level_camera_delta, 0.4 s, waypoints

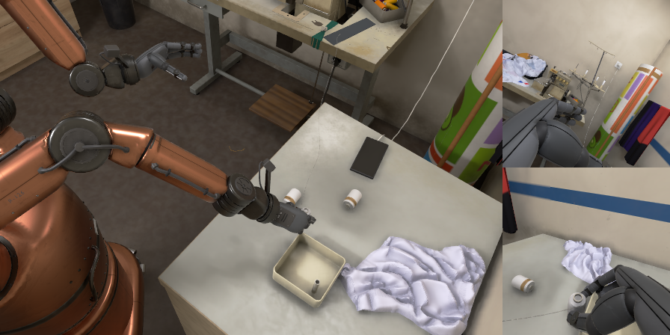R 133 798 473, 40 77 50, 79 -1 -62, 11, tips 13 22 104, 13 54 105, 5 37 53, -8 36 48. L -128 535 700, 97 11 -23, -23 6 -97, 81, tips 13 10 103, 18 -89 104, 3 -89 105, -11 -90 102. Camera 1599, 1 79 61, 100 -1 0

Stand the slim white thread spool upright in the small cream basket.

R512503436500509500489t501512497i502488496m500500500r500499501 L500500500
